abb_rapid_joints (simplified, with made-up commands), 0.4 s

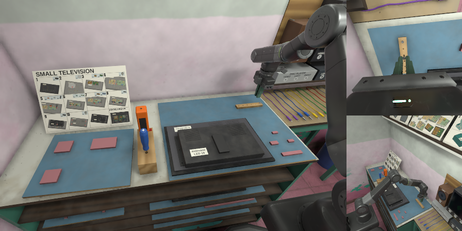R joints 6 59 56 0 64 84, 701 -136 94, 1 0 -100, -100 0 -1, 8. Torso joints 474. Base. Camera -12 459 637, 74 -12 -66, -16 -99 0
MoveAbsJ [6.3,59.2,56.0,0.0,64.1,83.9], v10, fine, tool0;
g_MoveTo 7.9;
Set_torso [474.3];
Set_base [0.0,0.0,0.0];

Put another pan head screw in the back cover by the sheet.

MoveAbsJ [-1.3,53.5,65.7,-0.1,60.4,91.4], v300, fine, tool0;
g_MoveTo 0.0;
Set_base [0.0,0.1,0.0];
